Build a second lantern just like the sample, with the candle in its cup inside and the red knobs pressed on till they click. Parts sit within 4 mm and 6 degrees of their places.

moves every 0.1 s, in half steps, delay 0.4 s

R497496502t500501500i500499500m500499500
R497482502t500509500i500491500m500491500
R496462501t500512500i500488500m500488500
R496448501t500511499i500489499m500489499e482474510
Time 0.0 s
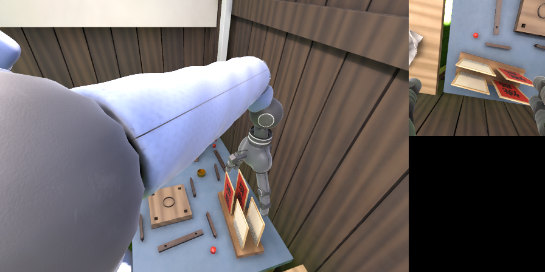C537 R538627353500600500460500592152t500408677i515590678m485590678e475523265

R497446502t500508499i500490499m500490499e472460519
R497460502t500507500i500489500m500489500e477466519
R498480501t500506500i500488500m500488500e490486510
Rt500506500i500488500m500488500
Rt500507500i500488500m500488500
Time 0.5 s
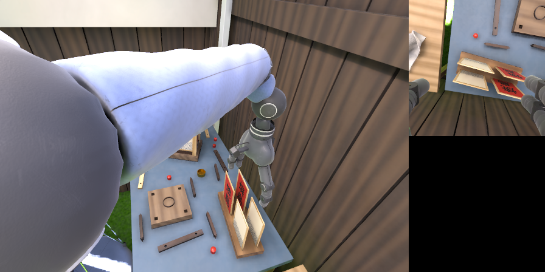C537 R538619353500600500460500592133t500421677i515577678m485577678e472519266

Rt500508500i500488500m500488500
Rt500508500i500488500m500488500
R494496502t500509500i500488500m500488500
R492494503t500509500i500488500m500488500
R493492505t500510500i500488500m500488500
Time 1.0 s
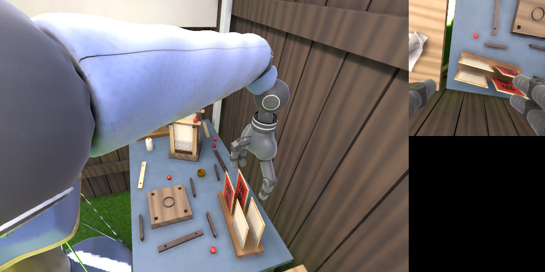C537 R538616353500600500460500592105t500431677i515559678m485559678e468514268

R495494503t500510500i500488500m500488500
Rt500510500i500488500m500488500
Rt500512500i500490500m500490500
Rt500512500i500495500m500495500
Rt500512500i500497500m500497500
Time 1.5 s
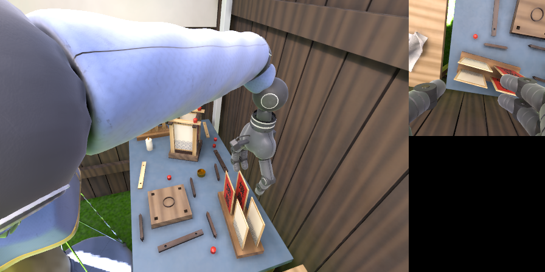C537 R537616354500600500460500592073t500445677i515541678m485541678e468514268

Rt500512500i500498500m500498500 B500504497
Rt500504499i500494499m500494499 B499512491
Rt500501500i500499500m500499500 B498523483
Rt500505499i500497499m500497499 B497534476
Rt500515497i500492498m500492498 B496544469
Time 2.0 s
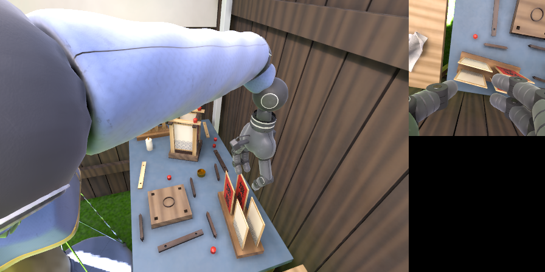C537 R537616354500600500460500592045t500463677i515530678m485530678e468514268

Rt500503500i500502500m500502500 B496552462
Ri500504501m500504501 B496559457
B495563455
B495565453
B496565453
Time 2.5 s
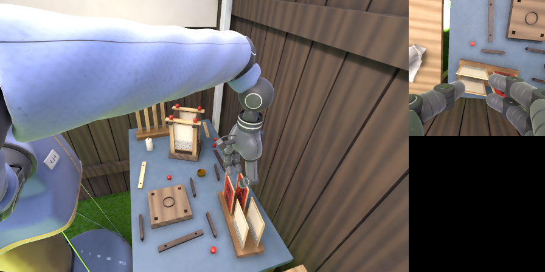C537 R527615352500600500468500595026t500475675i515523677m485523677e453513273

B496564454
B496560457
B496554461
B496546467
B497537473
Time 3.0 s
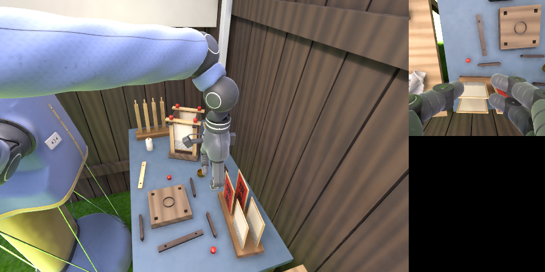C537 R508615351500600500485500599036t500470676i515529678m485529678e422514285

B497527481
B498516489
hold
hold
hold
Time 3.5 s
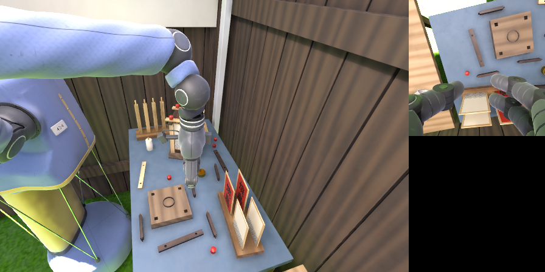C537 R493615352500600500498500600036t500470676i515529678m485529678e398514298

hold
hold
hold
hold
hold
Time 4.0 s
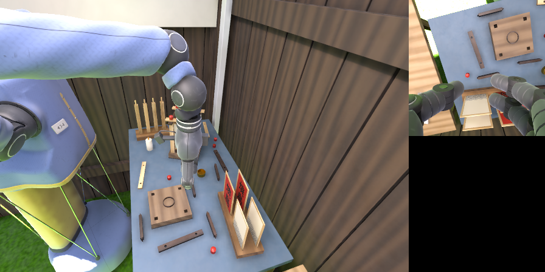C537 R492616352499600500499500600036t500470676i515529678m485529678e394514301

hold
R497496502
R497494502
R496494501
R496494498500498500500
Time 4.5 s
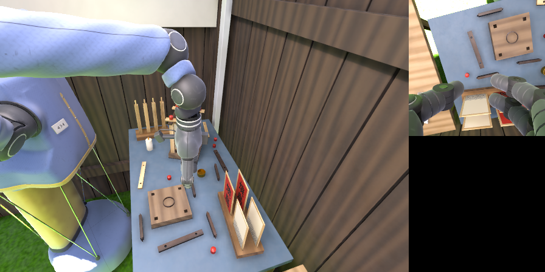C537 R492616353499600500499500600036t500470676i515529678m485529678e395514301

R496492498501496497500
R497492495
R495492493502496499500
R494490495502496499500
R495488493501496497500
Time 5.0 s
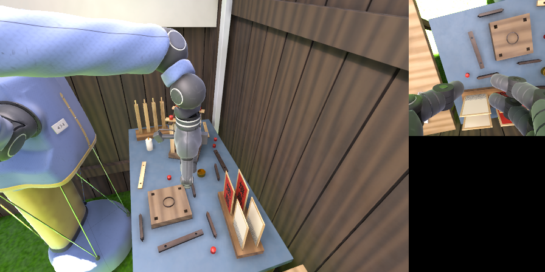C537 R492615352500600500498500600036t500470676i515529678m485529678e394513301

R494488492501494497500
R493488490501494497500
R492486489501494497500
R491486487501494497500
R491486487501492497500
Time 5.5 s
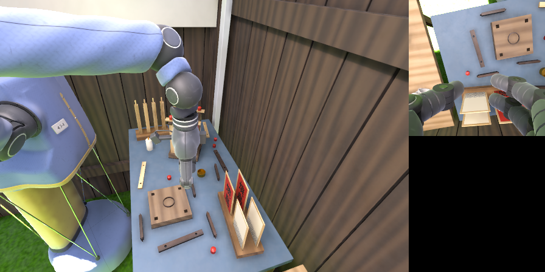C537 R491613350502600501494499600036t500470676i515529678m485529678e391514299

R493484486502492496500e480498489
R493482486502492496500e479498488
R489482484502490496500
R489482484502490496500
R490482482501490494500
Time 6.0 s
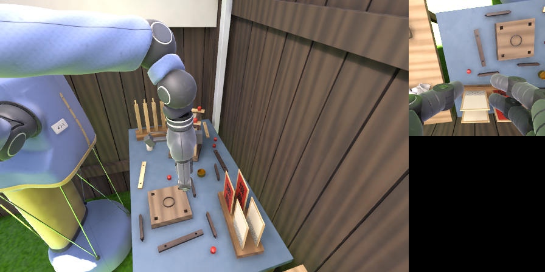C537 R490610346504600503488498599036t500470676i515529678m485529678e386514295

R490482482501490494500
R487480482501488494500
R486480480501488494500
R486480480501488494500e470504485
R486480480503486493500e469504483
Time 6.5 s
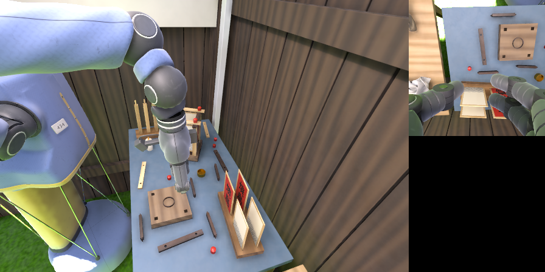C537 R488606340508600505478497598036t500470676i515529678m485529678e379513291

R485482479503486493500
R484482477501486494500
R484482480501486494500
R484482480502484492500
R482482478502484492500
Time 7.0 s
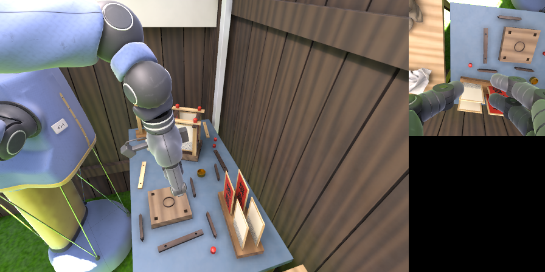C537 R485601334513599509466496594036t500470676i515529678m485529678e370514287

R481482479502484492500e464514479
R482482481502482492500e462514480
R482482481502482492500e465518478
R479486480502482492500e466520475
R479488480500482490500e463522475
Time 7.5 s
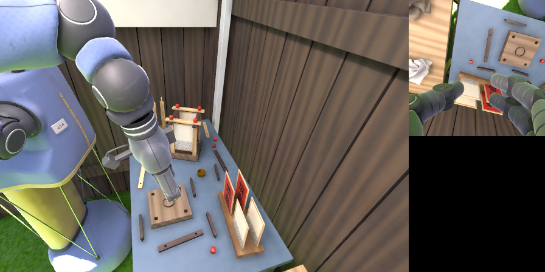C537 R481597328518597513453497588036t500470676i515529678m485529678e361518280

R477488482500482490500e464522476
R477488484502482492500e465522478
R475490486500482493500
R474492487499482491500
R474494487499482491500
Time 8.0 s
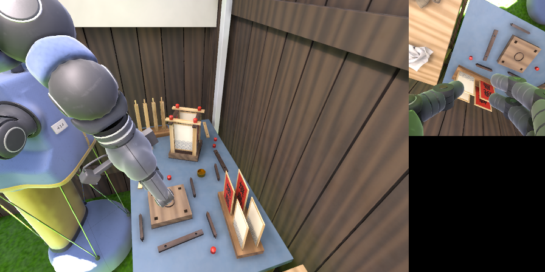C537 R476594322524595518438500578036t500470676i515529678m485529678e350522274

R472496488500480493500e465524481
R472498491500480493500e464522484
R468500493500482493500e465526481
R468502493500482493500e466528480
R469502494500482493500e467528481
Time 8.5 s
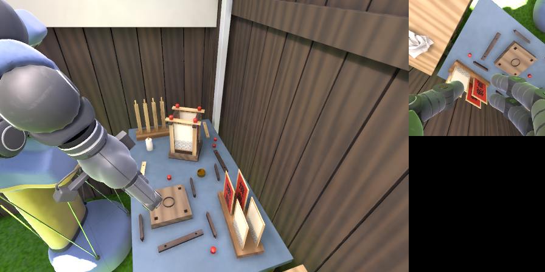C537 R470592317528593523425506566036t500470676i515529678m485529678e340528269

R468504496501482494500e471528483
R469506497501480494500e471530483
R468508500500480493500e471530483
R468508503500480493500e471532483
R468506503500480493500e473532485
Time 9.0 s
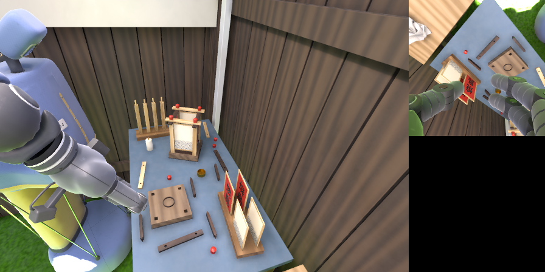C537 R462594315530591529415511552036t500470676i515529678m485529678e330534264

R469510504500478493500e474534484
R470510506499478491500e477534484
R471510508499478491500e477536484
R471510511500478490500e477538484
R472512512500476490500
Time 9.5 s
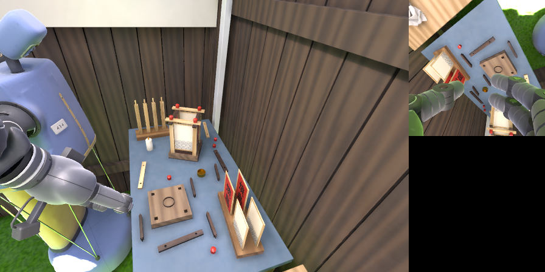C537 R454596314530589535408517535036t500470676i515529678m485529678e322542260

R473512514500476490500
R474512518500476490500
R475512517500476490500
R477512519500474490500
R478514520500474490500
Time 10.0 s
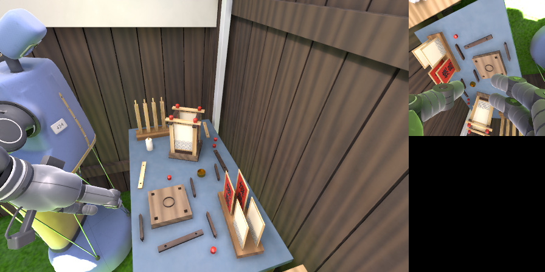C537 R447600316530586542405527514036t500470676i515529678m485529678e315551256

R479512519502476489500
R482514520502478489500e493548486
R484516519502478489500e497550485
R488516518502480489500e498546487
R491516518503480491500e503546486
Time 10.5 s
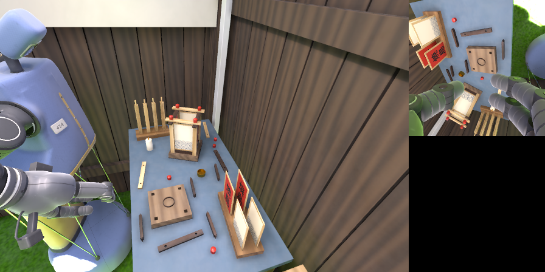C537 R441604321528582549407536492036t500470676i515529678m485529678e311561252

R494516519503482491500e506546488
R498518518504484492500e509544489
R503518518504484492500e512540489
R505518518504484492500e514542488
R506518520504484492500e519544489
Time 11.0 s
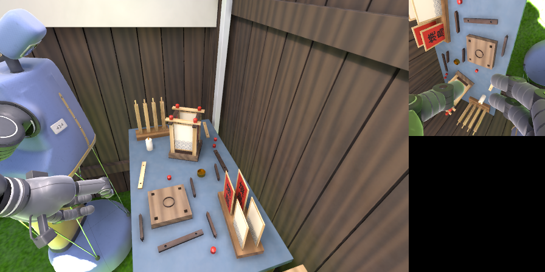C537 R437610325526578557415546476036t500470676i515529678m485529678e311574248

R508518521504484492500e520540491
R509518523504486492500e521534495
R508516526503486491500e522534497
R511516529502484492500e526532492
R512514531502484492500e531528496
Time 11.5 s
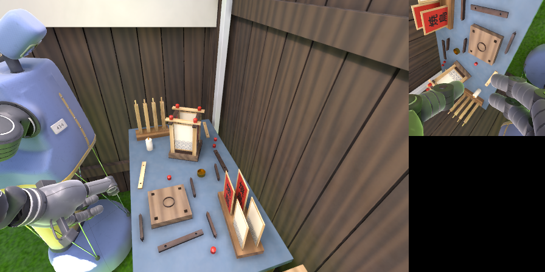C537 R439615330523573564423554466036t500470676i515529678m485529678e317587245

R512514531502484492500e531530496
R510510532502484492500e528524495
R511510534502484492500e529518497
R511510536502482492500e535518498
R511508536500482490500e536516499
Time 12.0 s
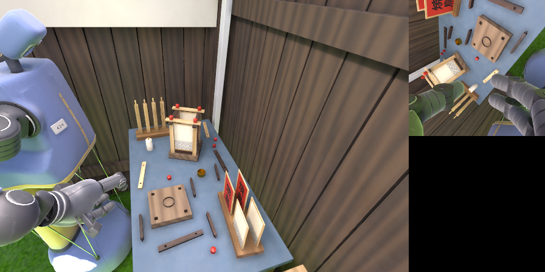C537 R442620337519570569433561457036t500470676i515529678m485529678e326597243

R511508536500482490500
R509506538499482491500
R509506538499482491500
R510504539499484491500e535506505
R507504539499484491500e533500506
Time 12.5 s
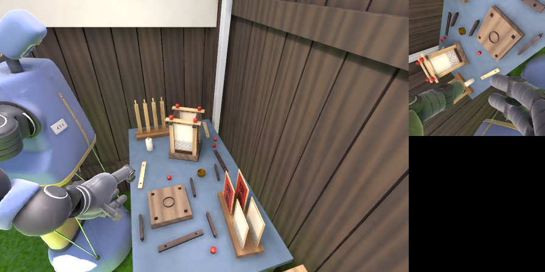C537 R445623346513568572447566448036t500470676i515529678m485529678e337604242

R507502539497482492500e538494505
R507504539497482492500e541494506
R508498543495480489500e548492506
R508498543495480489500e545486508
R505502538496482491500e536488509
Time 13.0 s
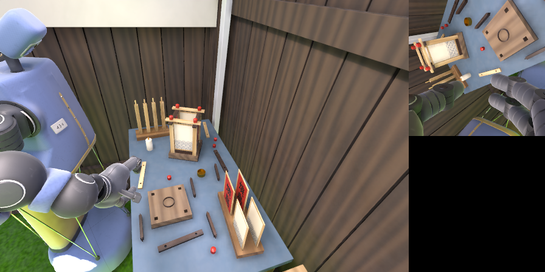C537 R448626356506568573461569439036t500470676i515529678m485529678e350606243

R502500535496482491500e534484510
R502500535494482492500e537482508
R504498534494484492500e537482511
R503498532494484492500e534482510
R502498530493484490500e530474511
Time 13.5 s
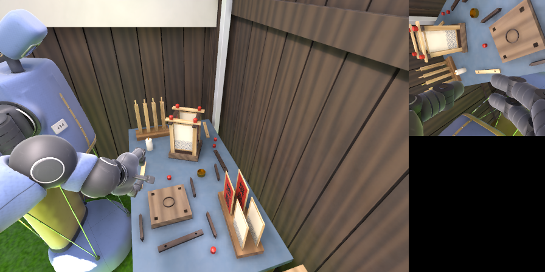C537 R450627365500570571479570431036t500470676i515529678m485529678e362603246

R502498528493484490500e528472512
R501498526493484493500e530474511
R500498524493484493500e528472512
R502498523492486491500e525472512
R500496522492486491500e524470513
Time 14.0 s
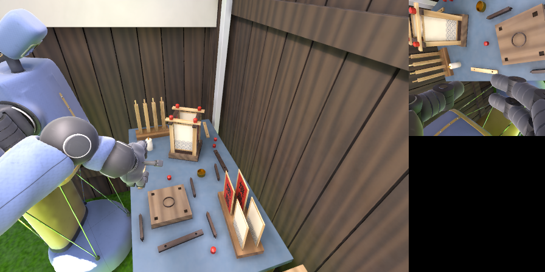C537 R451628373494574567496567426036t500470676i515529678m485529678e373597249

R499496520492486491500e521470512
R498496518490486492500e522466514
R499496516490486492500e517460515
R499496516491486494500e514460512
R499496513491488494500e515464514
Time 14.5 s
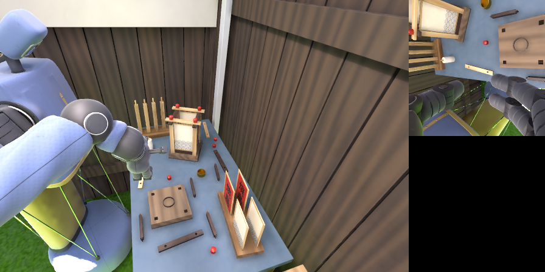C537 R452628379491579560512561422036t500470676i515529678m485529678e382589253

R500496510490488492500e513464515
R498494508490488492500e510464515
R498494508490488492500e507462514
R499494506491488494500e506460515
R498496504489490495500
